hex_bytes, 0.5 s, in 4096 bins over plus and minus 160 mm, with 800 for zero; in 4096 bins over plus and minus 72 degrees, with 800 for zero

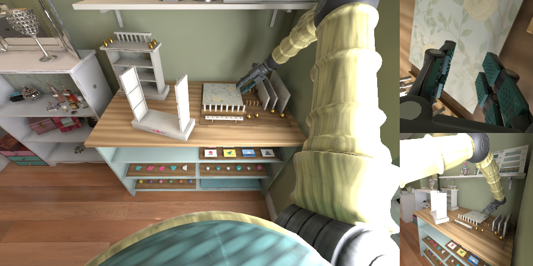R 257 530 888, -62 78 10, 78 63 -3, 40. Base. Camera 615, 0 73 69, 100 0 0

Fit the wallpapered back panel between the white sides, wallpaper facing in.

8A394677A829790815A4F800800800
